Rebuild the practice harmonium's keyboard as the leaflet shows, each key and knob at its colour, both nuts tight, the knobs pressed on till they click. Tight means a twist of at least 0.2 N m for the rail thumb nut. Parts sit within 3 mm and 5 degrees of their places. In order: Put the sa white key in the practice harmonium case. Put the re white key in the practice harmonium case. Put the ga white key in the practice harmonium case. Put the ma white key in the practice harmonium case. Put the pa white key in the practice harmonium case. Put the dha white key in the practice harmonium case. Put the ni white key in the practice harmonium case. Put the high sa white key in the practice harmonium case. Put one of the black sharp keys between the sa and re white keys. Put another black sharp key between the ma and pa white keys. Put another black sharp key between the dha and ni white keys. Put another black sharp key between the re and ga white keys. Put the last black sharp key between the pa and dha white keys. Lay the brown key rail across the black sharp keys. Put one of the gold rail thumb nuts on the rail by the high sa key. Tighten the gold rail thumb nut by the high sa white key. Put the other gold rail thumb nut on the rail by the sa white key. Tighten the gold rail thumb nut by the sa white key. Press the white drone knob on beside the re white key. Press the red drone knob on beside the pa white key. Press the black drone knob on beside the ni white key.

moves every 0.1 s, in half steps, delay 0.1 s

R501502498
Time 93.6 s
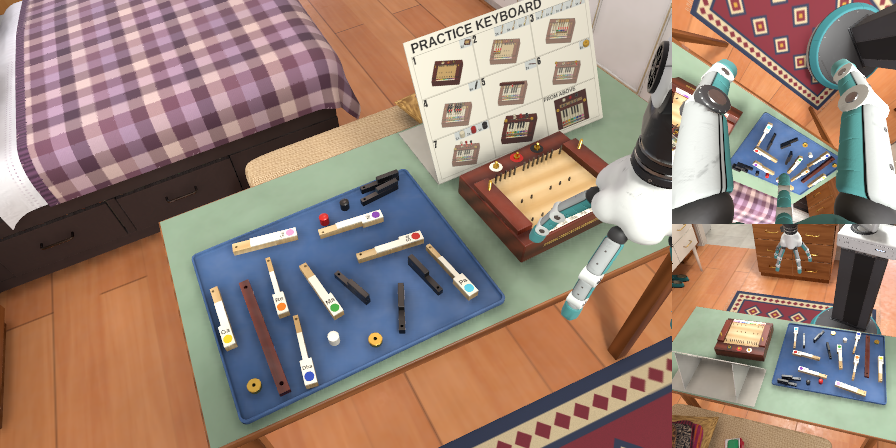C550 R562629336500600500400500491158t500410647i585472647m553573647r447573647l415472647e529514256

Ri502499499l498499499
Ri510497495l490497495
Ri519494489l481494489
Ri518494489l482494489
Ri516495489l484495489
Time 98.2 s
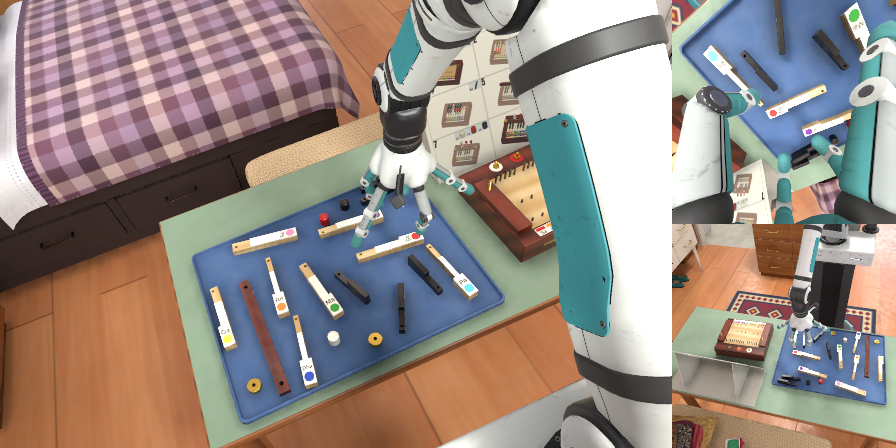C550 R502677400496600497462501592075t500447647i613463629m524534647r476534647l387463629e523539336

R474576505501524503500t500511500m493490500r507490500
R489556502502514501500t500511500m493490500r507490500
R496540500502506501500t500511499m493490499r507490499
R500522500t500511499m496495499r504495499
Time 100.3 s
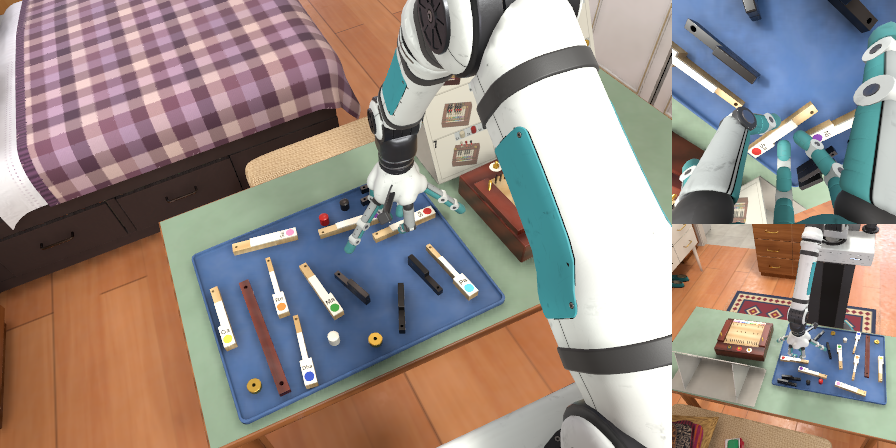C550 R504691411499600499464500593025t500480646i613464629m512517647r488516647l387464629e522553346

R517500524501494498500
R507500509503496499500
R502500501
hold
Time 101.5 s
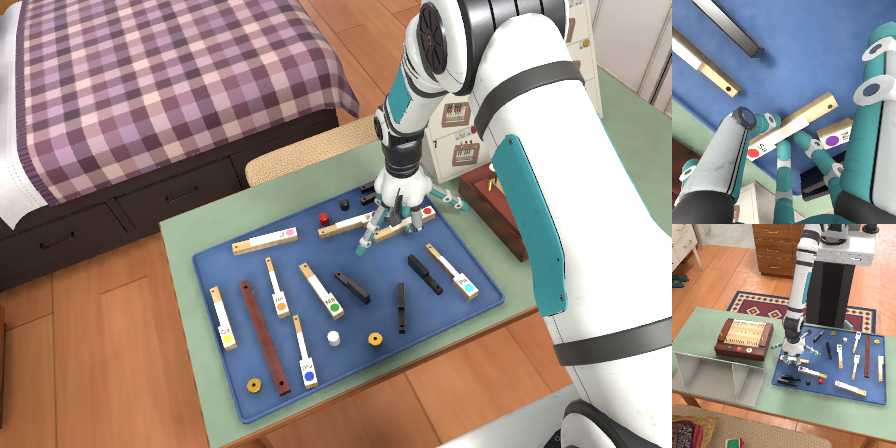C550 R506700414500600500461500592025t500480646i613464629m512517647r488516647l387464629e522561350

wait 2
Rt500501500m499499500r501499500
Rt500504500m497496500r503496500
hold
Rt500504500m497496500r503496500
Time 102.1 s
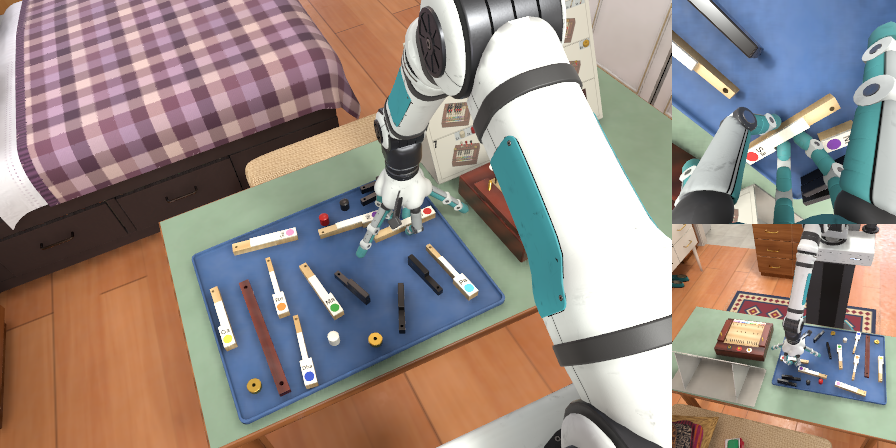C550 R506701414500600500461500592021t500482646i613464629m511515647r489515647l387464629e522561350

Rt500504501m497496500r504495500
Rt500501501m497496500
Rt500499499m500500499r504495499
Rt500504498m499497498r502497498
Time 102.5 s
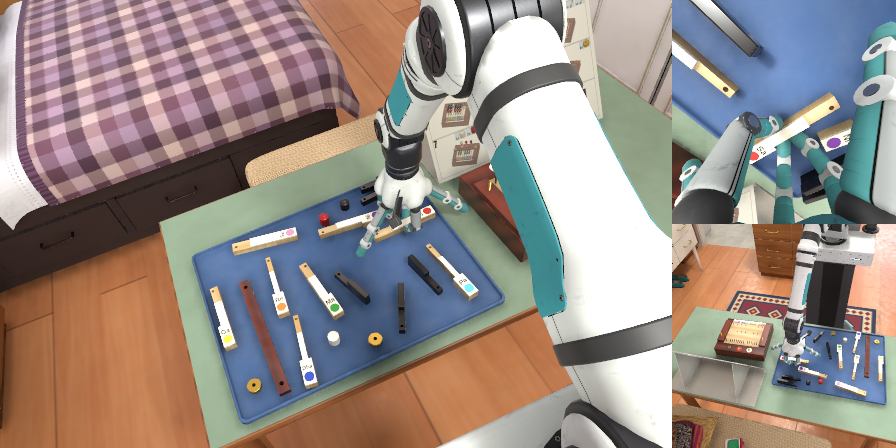C550 R506701415500600501461499592016t500484648i613464629m508512648r490513648l387464629e522561350

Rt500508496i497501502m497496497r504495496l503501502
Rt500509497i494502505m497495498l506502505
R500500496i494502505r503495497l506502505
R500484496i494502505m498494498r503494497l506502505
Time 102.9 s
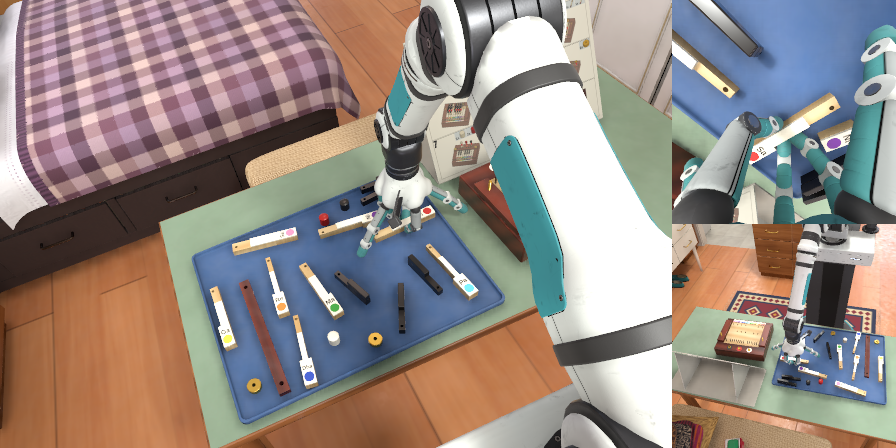C550 R506701414500600500461500592013t500485647i609465632m508512647r492512647l391465632e522561350

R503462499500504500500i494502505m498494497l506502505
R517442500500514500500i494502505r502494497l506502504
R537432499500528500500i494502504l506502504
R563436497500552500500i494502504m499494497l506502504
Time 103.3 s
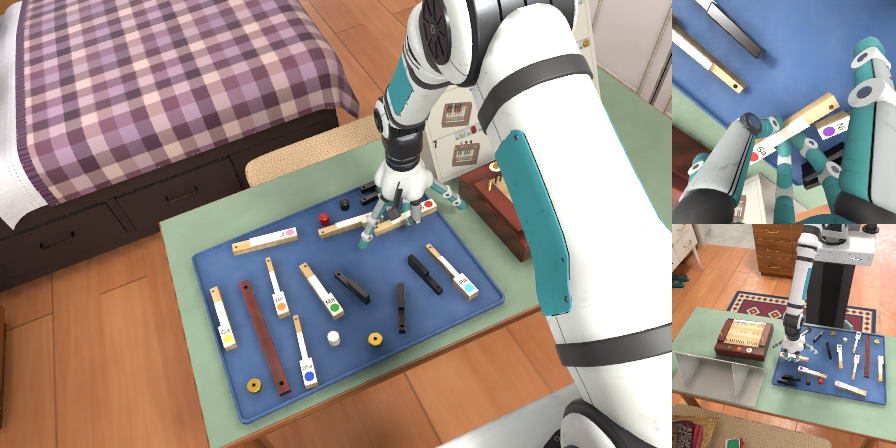C550 R508691414500600500468500595013t500485647i602467638m507512647r492512647l398467638e525552346

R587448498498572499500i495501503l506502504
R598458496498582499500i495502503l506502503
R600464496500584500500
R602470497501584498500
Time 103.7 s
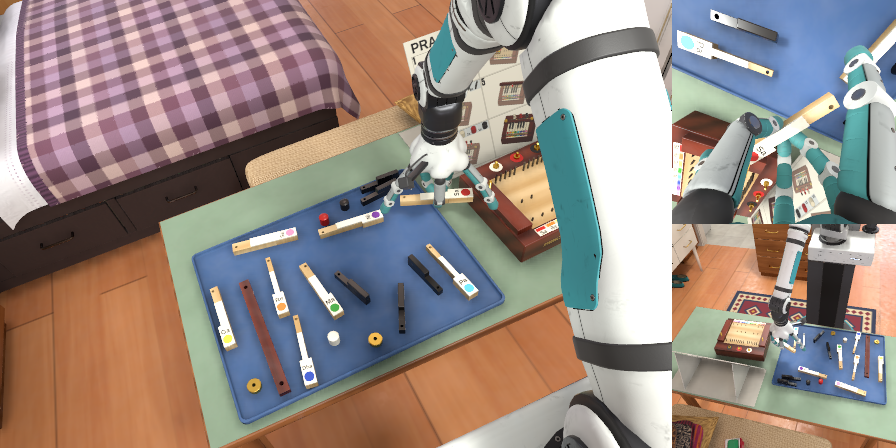C550 R527680414500600500523500597013t500485647i596469642m508511647r492512647l405469642e536544342

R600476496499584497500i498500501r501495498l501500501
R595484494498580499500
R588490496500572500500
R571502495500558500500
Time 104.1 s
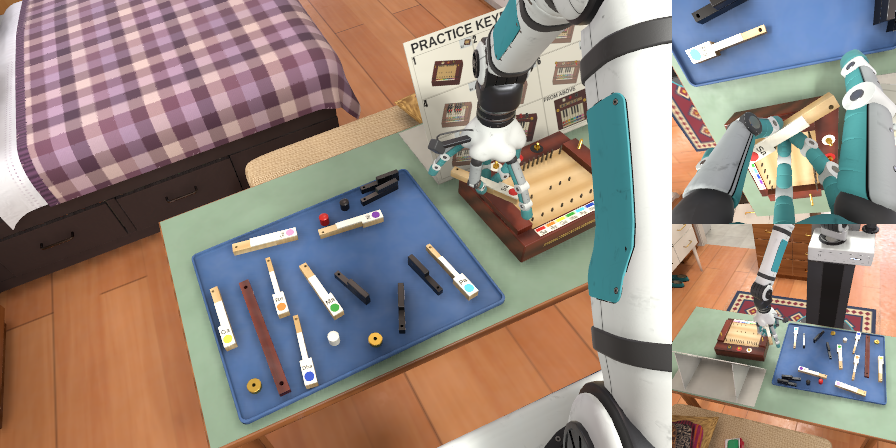C550 R549675413500600499576500565013t500485647i594469643m508511647r492512647l406470643e546542340

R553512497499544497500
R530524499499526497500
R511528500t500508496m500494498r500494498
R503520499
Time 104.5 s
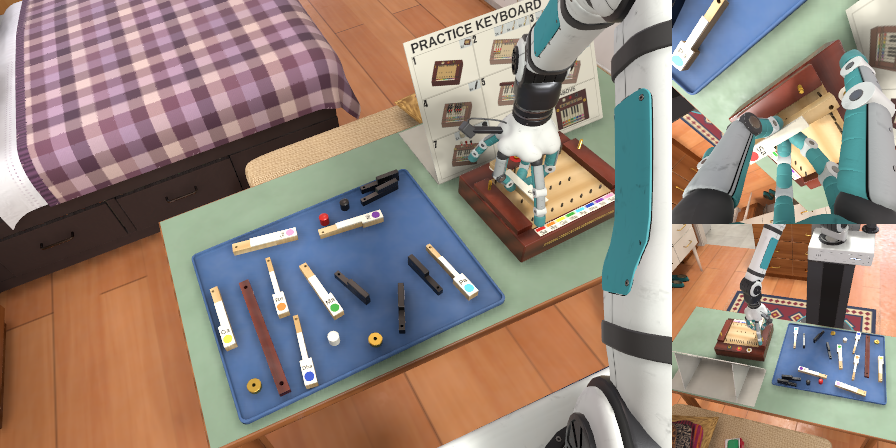C550 R559678413500600499591500541013t500485647i594469643m508511647r492512647l407470643e550545342

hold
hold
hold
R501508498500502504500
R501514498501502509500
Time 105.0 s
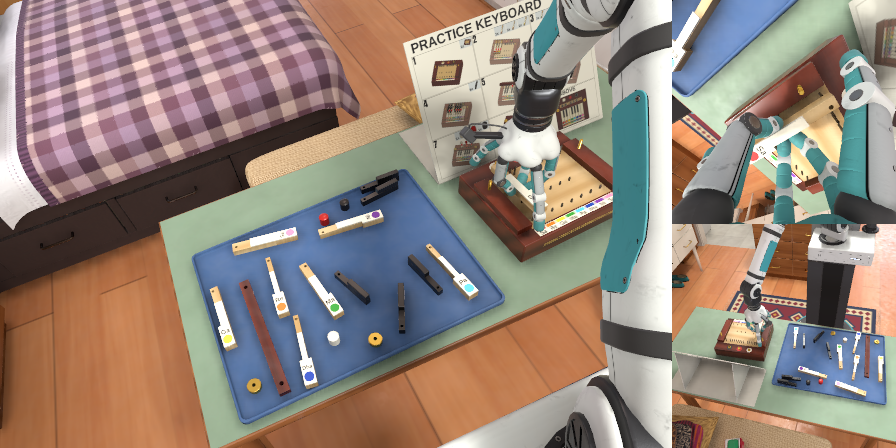C550 R559680413500600499591500541013t500485647i594469643m508511647r492512647l407470643e550545343

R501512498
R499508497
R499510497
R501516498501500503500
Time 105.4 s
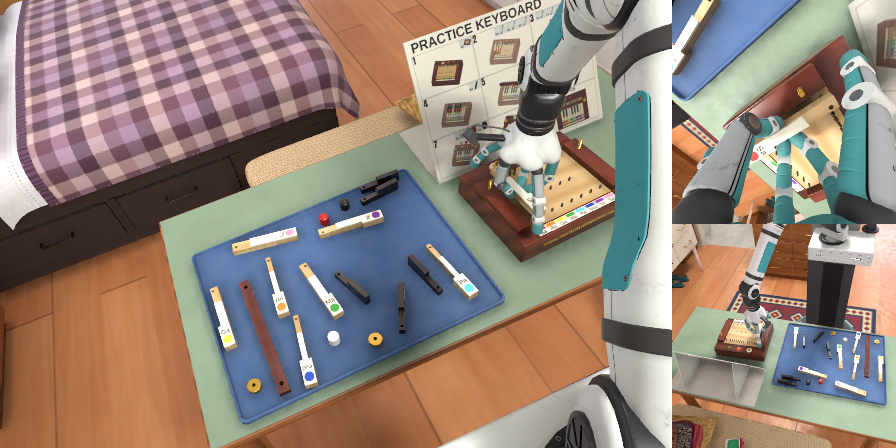C550 R559682413497600499591503541013t500485647i594469643m508511647r492512647l407470643e551547344

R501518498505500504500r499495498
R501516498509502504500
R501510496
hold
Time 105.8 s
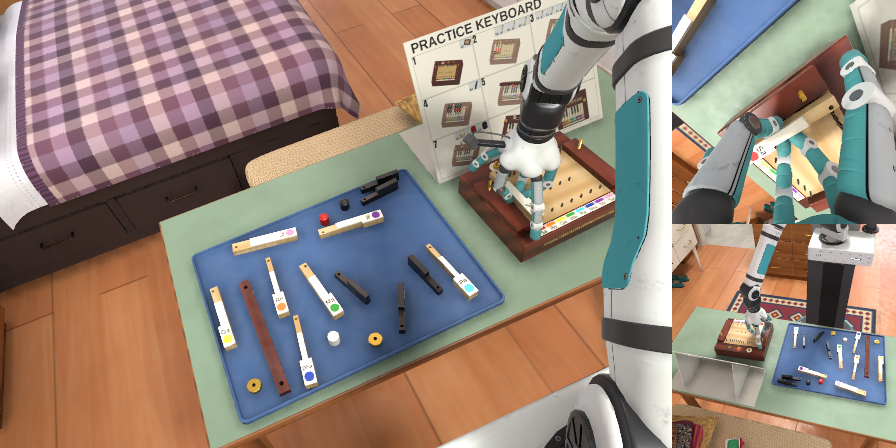C550 R558685413494600503592504540013t500485647i594469643m508512647r491512647l407470643e552547344

hold
Rt500504498m500497499r500497499
Rt500499500m500499500r500499500
Rm501500500r500501500
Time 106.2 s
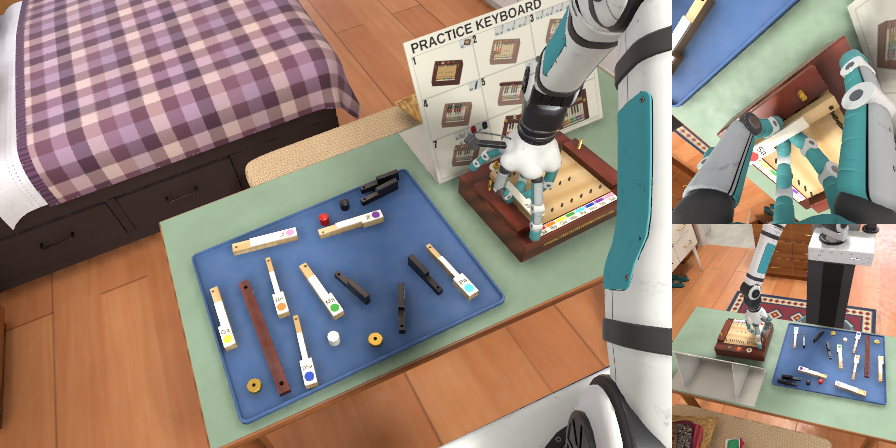C550 R559685413494600503592504540014t500485647i594469643m508512647r491512647l407470643e552547344

R501508498t500499500m501501500r499501500
Rt500499500
Rt500498500m501501499r498501499
R501506498t500494500m503503499r497503499
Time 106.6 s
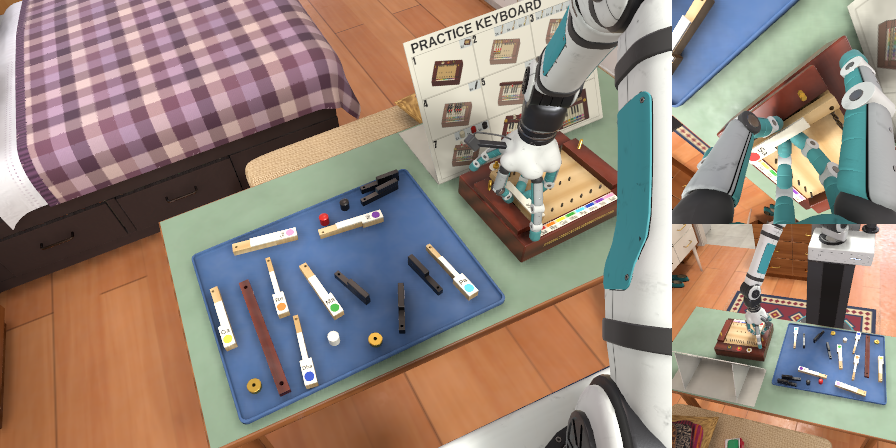C550 R559685413494600503592504540017t500484646i594469643m509514647r491514647l407470643e552547344

Rt500494501r496503499
Rt500493502r497502500
Rt500493503r499501501
Rm500500501
Rt500493503
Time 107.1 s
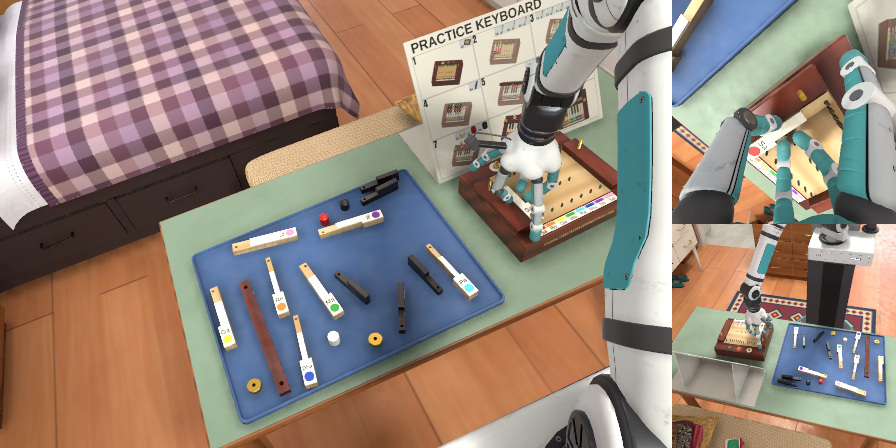C550 R559685413494600503592504540024t500481646i594469643m511517647r488517647l407470643e552547344

R499502497m500499500r501499500
R499500497t500493503
R501496498
R501490498t500496502
R501490498t500501500i503499498m500501500l496499498
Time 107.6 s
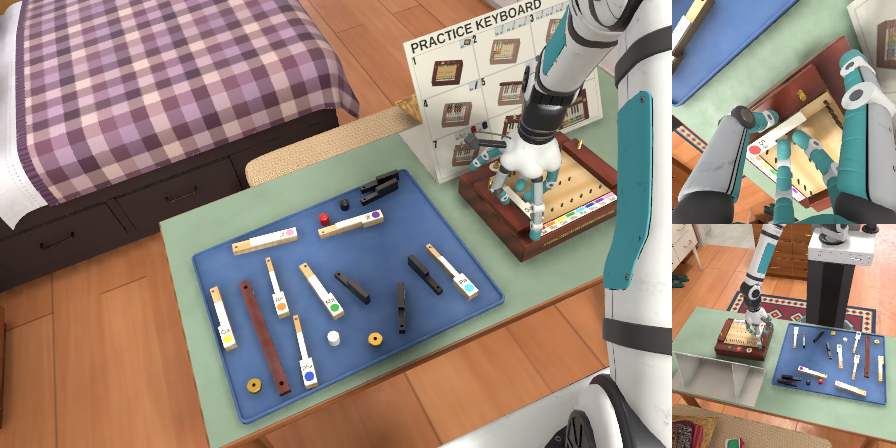C550 R559684413494600503592504540027t500475649i594469643m511515647r488516647l407470643e552547343

Rt500505499i511497493m500501500l489496493
Rt500506498i513496491m500500499r500500499l487496492
Ri514496490m500499500l488496491
Ri510497492l490497492
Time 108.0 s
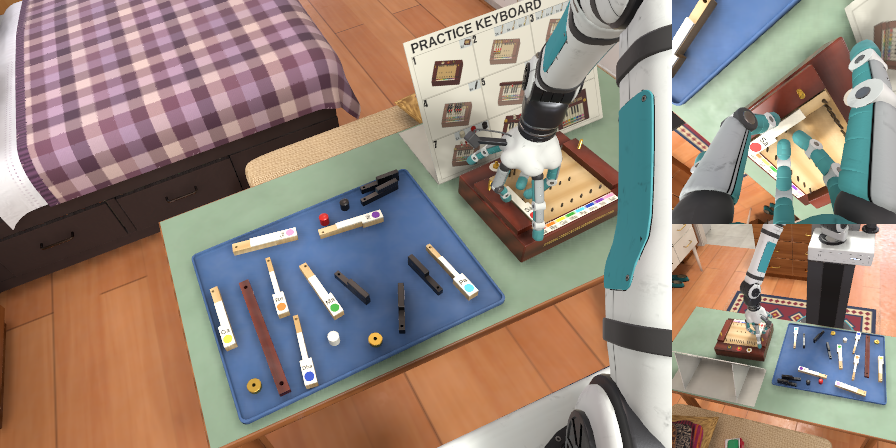C550 R559683413494600503592504540023t500480647i606466635m511516646r489516647l394465635e552546343

R501490498t500502499i507498494r501499500l493498494
R501472498t500505497i501500499m498497498r503497498l496499496
R483460493t500502500i502499498m499499500r501499500l496499496
R456460487t500501499m499499499l498499498
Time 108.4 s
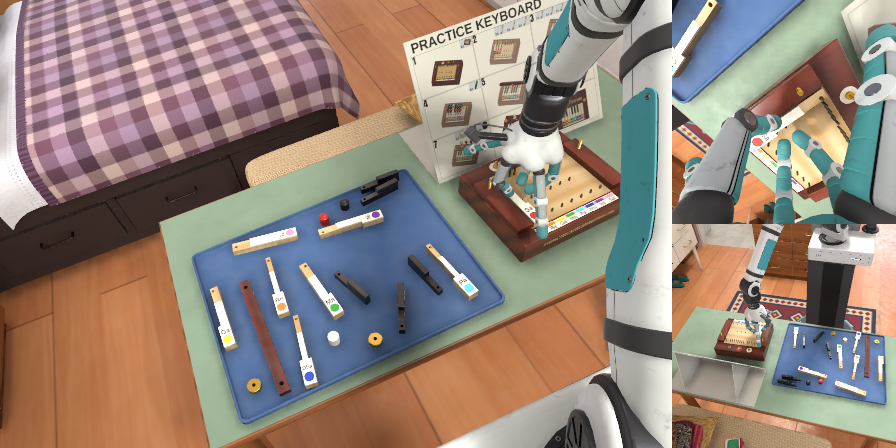C550 R557678412494600503592504540018t500484645i611464631m510514646r490514646l389464631e551543341

R424472481499502502500t500503499i498501502m498497499r501498499l502500502
R401490474497502501500t500500501i501500499m500500501r500500501l499499499
R391502470497502501500t500501500i501500500m499499500r500499500
R387504471497504503500t500503499i496501503m498498499r502497499l502501501
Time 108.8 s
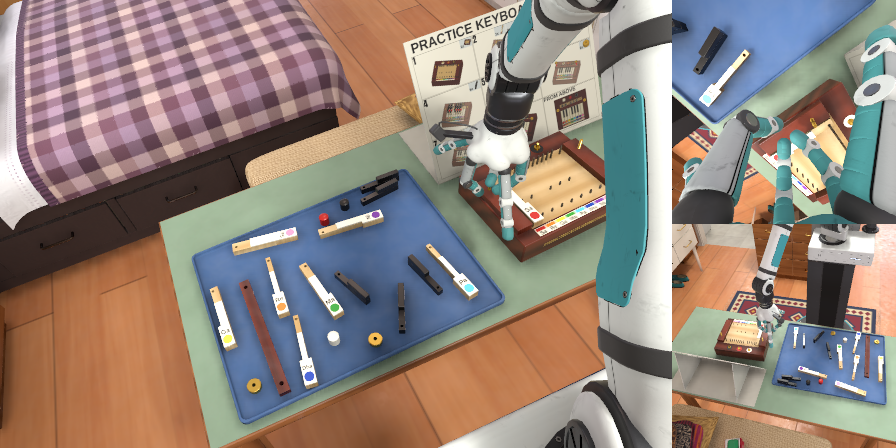C550 R540674408494600502592505539016t500484646i611464630m510513646r490514646l389464631e544538338

R387506471497504503500t500499500i501499499m501501500r500500501l498500498
R388508469497502503500t500498501r500501500
R389508470499502504500l496499496
R389510471499504504500r499501500
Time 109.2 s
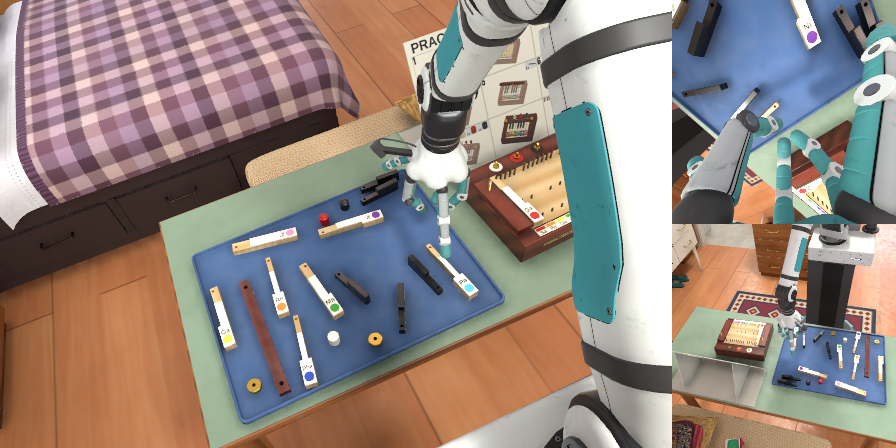C550 R512676401493600500593507536018t500483646i612463630m510514646r490514646l390465632e529537335

R389512471l496499496
R389512470497502503500l496499496
R389514470497504503500l496499496
R389514471
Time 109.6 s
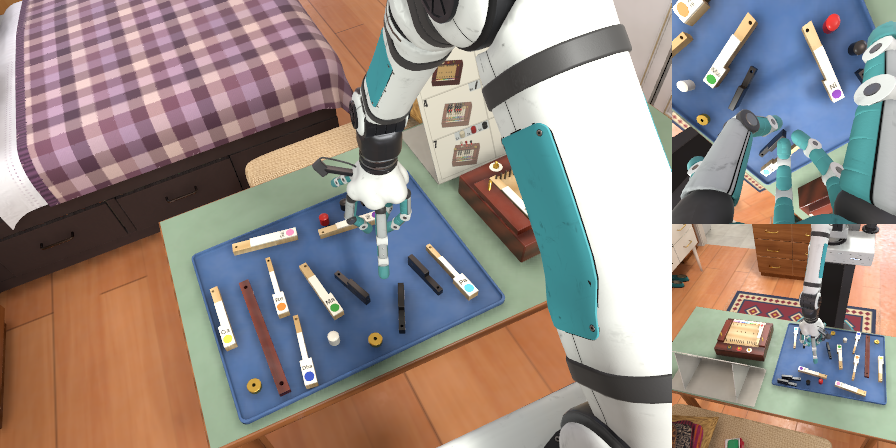C550 R486678395491600499594509533019t500483646i612463629m511514646r490514646l391465633e517539334

R389516471499502504500
R389516471499504504500
R391518470499504504500
R393520471499502504500
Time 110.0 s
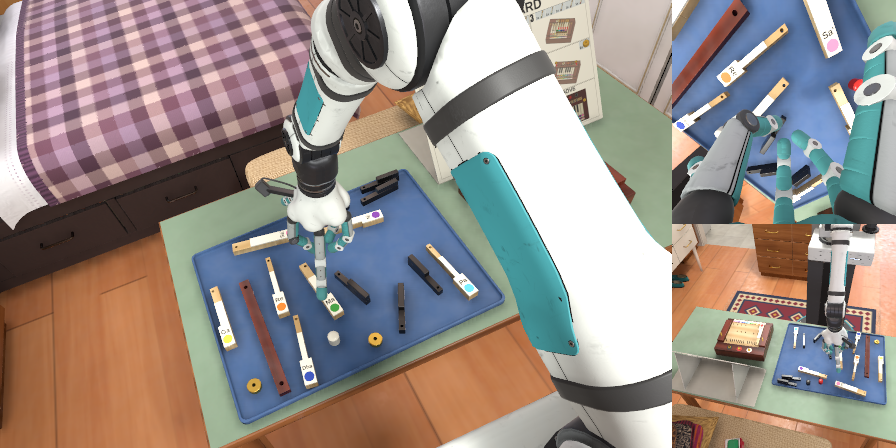C550 R461682388490599498595510531019t500483646i612463629m511514646r490514646l391465633e504544332

R403522473499502504500
R421522478
R448526486499502502500
R475532492
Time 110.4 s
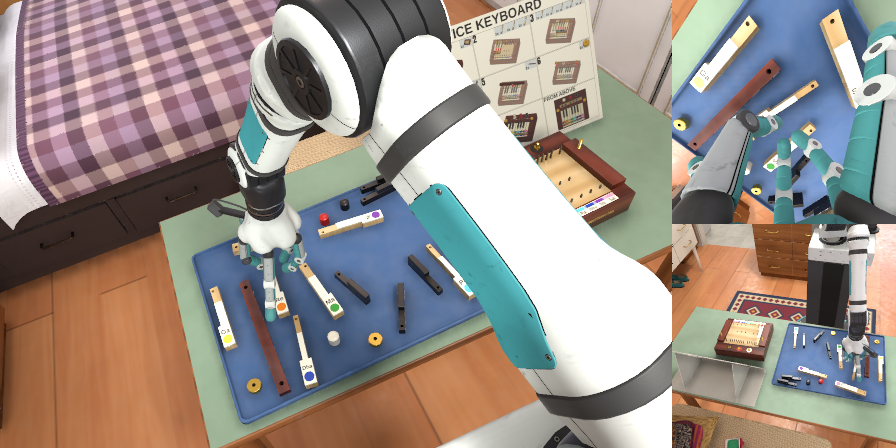C550 R443687384489599497595511529019t500483646i612463629m511514646r490514646l391465633e494551331

R493526497499500502500
hold
R503502499
hold
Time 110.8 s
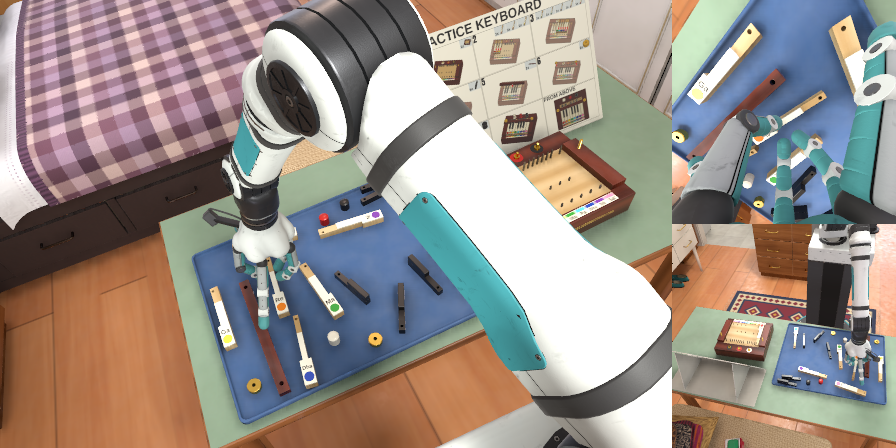C550 R442690383489599496595512529019t500483646i612463629m511514646r490514646l391465633e493554332

hold
R503512499
R503526499
R503534499
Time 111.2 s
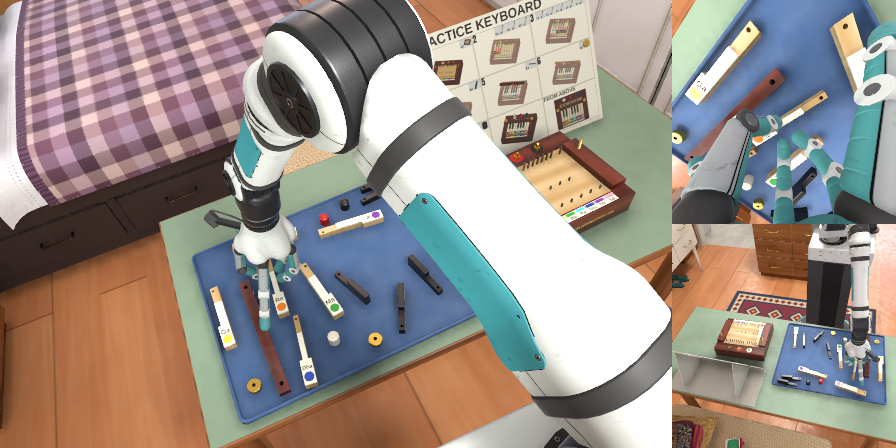C550 R442693383489599497595512529019t500483646i613463629m511514646r490514646l391465633e492556333

R503536497
R503530497
R501524498
R501512498
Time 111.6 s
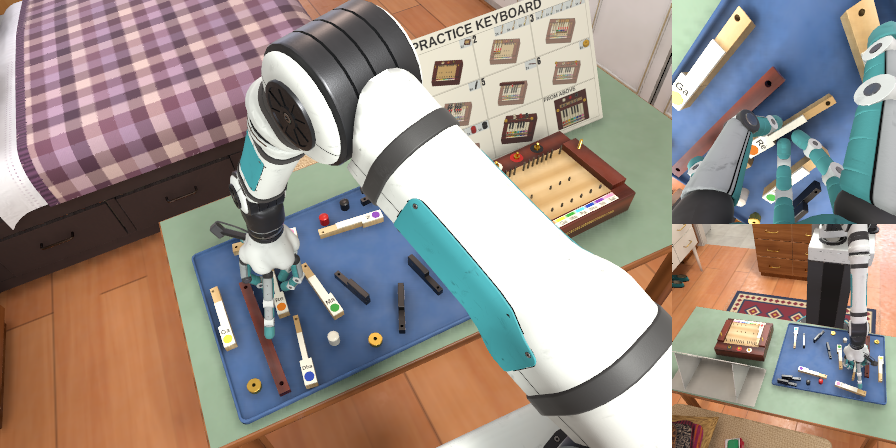C550 R442700383489599496595512529019t500483646i613463629m511514646r490514646l391465633e491560334

hold
R503500499
hold
Rt500501500m499499500r501499500l496498496
Rt500505500m497496500r503497500
Rr503496500
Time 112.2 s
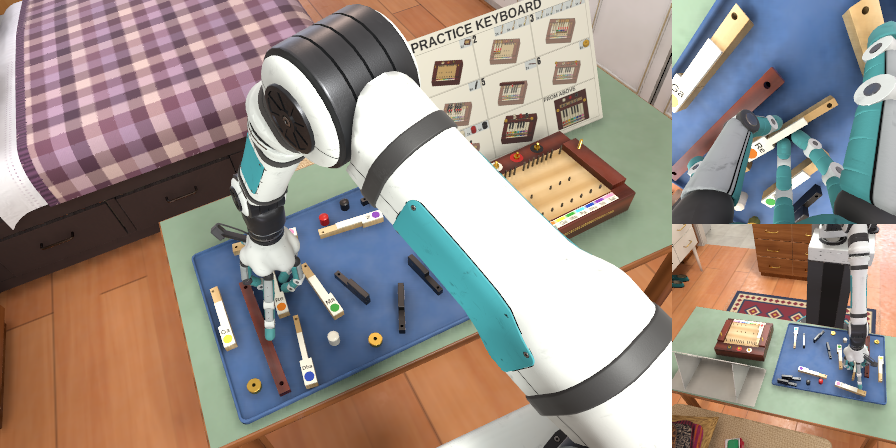C550 R442700383489599497595512529018t500483646i613463629m510514646r490514646l391465632e491560335

Rt500505500m497496500r503496500l497499497
Rt500505500m497496500r503496500
Rt500501500m499499500r500499500
Rt500504497i498501502m498497497r502497497l499500499
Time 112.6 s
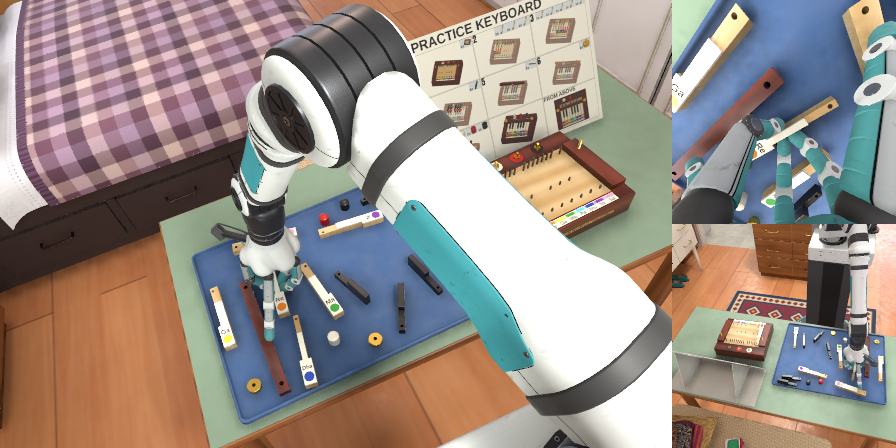C550 R442700383489599497595512529010t500488648i613463629m508511648r493511647l390464631e491560335

Rt500506496i494502505m497496496r503496496l502501502
R501498498t500506496l504501504
R501482498t500506497i494502505m497495498r503495498l505502504
R504462500i494502505l505502504
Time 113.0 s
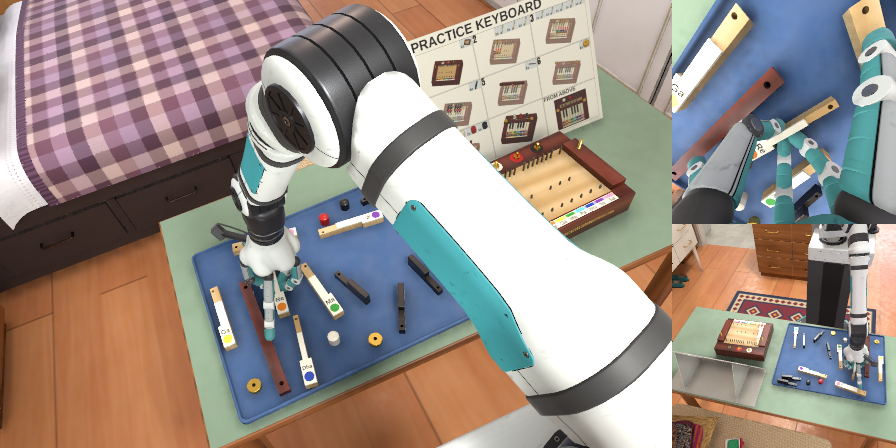C550 R442700383489599496595512529008t500488646i608465633m507510646r493510646l393465634e491559334

R522444504i494502505l505501503
R543440510i494502504l505502504
R572450520498498499500i494502504l505501503
R597464525499496497500i495502503l505502503
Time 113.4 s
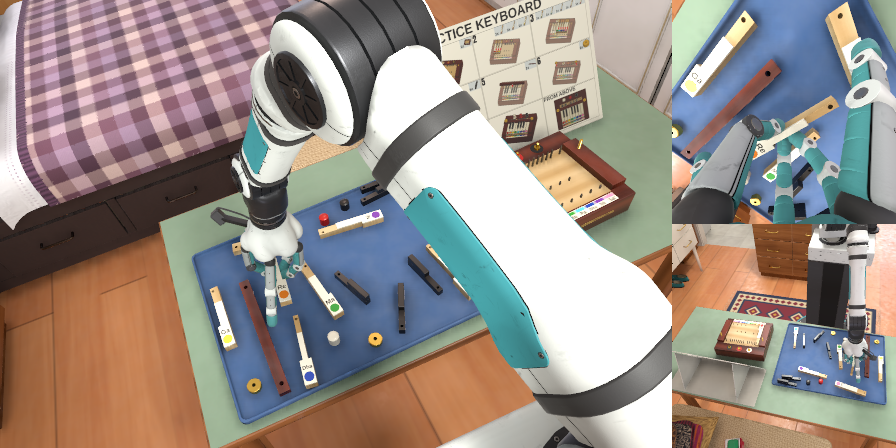C550 R449688385488599497595512530008t500488646i601467639m507510647r493510647l398467639e498549332

R609470528500496496500i494502503l502501501
R612472527i495502503l503501502
R611474529499498497500l504501502
R611478529500496496500
